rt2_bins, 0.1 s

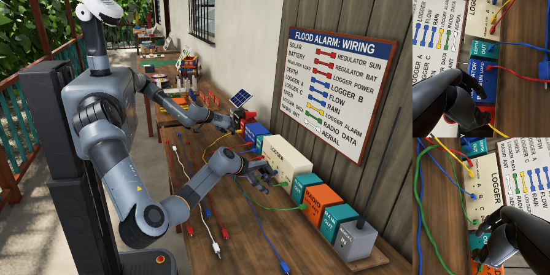R 600 -149 904, 56 -35 -75, 69 70 19, 12, tips 16 26 124, 25 66 124, 6 43 75, -13 40 66. L 548 320 906, 46 48 -75, -84 52 -19, 12, tips 17 -26 123, 25 -66 125, 6 -44 75, -13 -40 67. Base. Camera 289 -891 1499, 10 89 -45, 99 -12 -1

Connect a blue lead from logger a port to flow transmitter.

0 126 112 126 127 127 113 224 128 128 128 128 128 128 128 128 128 128 128 128 124 123 127 127 128 141 222 128 128 128 128 128 128 128 128 128 128 128 128 128 128 128
